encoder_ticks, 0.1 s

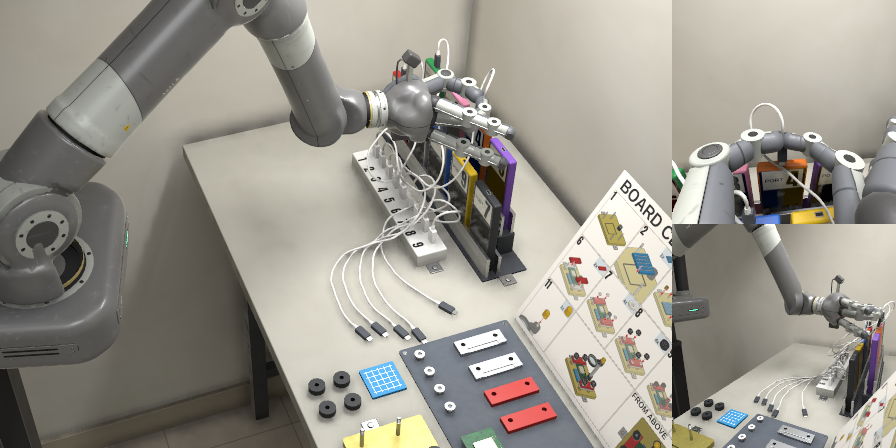R joints -31 50 11 106 54 -81 96, 733 380 239, 98 17 -7, 17 -99 -3, 0, tips 0 -12 158, 30 126 156, 0 7 161, -30 126 156. Torso joints 844. Base. Camera 361 -1024 1251, 7 74 -67, 100 -9 1
1694,2621,2168,3249,2661,1130,3135,0,0,-12,158,30,126,156,0,7,161,-30,126,156,844,0,0,2048

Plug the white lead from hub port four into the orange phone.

1696,2622,2167,3245,2658,1132,3134,0,0,7,144,30,126,156,0,-22,137,-30,126,156,844,0,0,2048
